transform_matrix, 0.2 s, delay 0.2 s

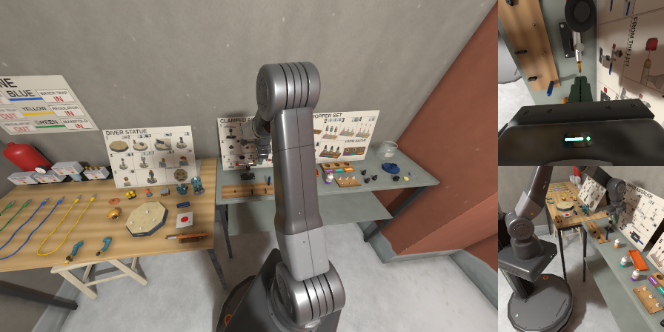R 465 396 108, 13 12 -98, 73 66 18, 0. Base. Head 36 42. Camera -102 52 681, 59 44 -67, 59 -80 0
matrix: -0.673 0.728 0.131 0.465 0.739 0.663 0.118 0.396 -0.001 0.176 -0.984 0.108; gripper: 0.000
base: 0.000 0.000 0.000
head: 0.636 0.738

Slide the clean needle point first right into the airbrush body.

matrix: -0.679 0.724 0.123 0.462 0.734 0.667 0.124 0.399 0.007 0.175 -0.985 0.108; gripper: 0.014
